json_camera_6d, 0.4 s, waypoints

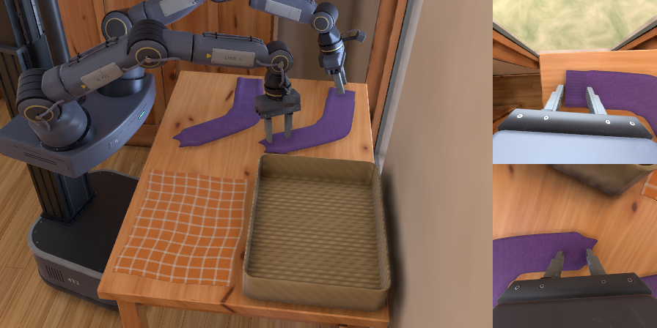R 87 -78 1455, 5 83 55, -93 23 -27, 43. L 289 -239 1637, 31 78 55, -25 62 -74, 44. Base. Camera 1742, 1 -75 -67
{"right": {"position": [0.087, -0.078, 1.455], "rotation": [0.355, 0.504, -0.787, -0.934, 0.232, -0.272], "gripper": 0.043}, "left": {"position": [0.289, -0.239, 1.637], "rotation": [0.916, -0.098, -0.388, -0.247, 0.623, -0.742], "gripper": 0.044}, "base": [0.000, 0.000, 0.000]}

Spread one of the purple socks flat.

{"right": {"position": [0.085, -0.066, 1.465], "rotation": [0.355, 0.511, -0.783, -0.934, 0.234, -0.271], "gripper": 0.043}, "left": {"position": [0.290, -0.227, 1.647], "rotation": [0.917, -0.098, -0.388, -0.247, 0.623, -0.742], "gripper": 0.044}, "base": [0.000, 0.000, 0.000]}
